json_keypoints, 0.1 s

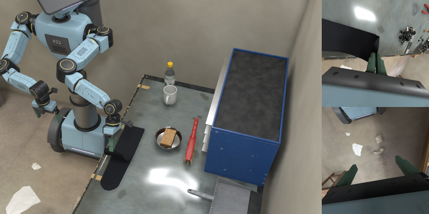R 447 82 168, 0 0 -100, 0 100 0, 110. L 538 476 175, 51 9 -85, 86 1 52, 4. Camera 1439 1000 1569, -65 -20 -73, -30 96 0
{"right": {"points": [447.4, 82.4, 288.0, 447.5, 17.3, 168.0, 447.4, 147.3, 167.9]}, "left": {"points": [476.5, 464.9, 277.8, 548.3, 476.2, 181.6, 527.8, 476.0, 169.3]}}

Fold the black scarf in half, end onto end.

{"right": {"points": [447.6, 82.3, 287.9, 447.6, 17.2, 168.0, 447.5, 147.2, 167.8]}, "left": {"points": [506.2, 464.8, 232.4, 578.2, 477.4, 136.5, 558.2, 477.3, 124.3]}}
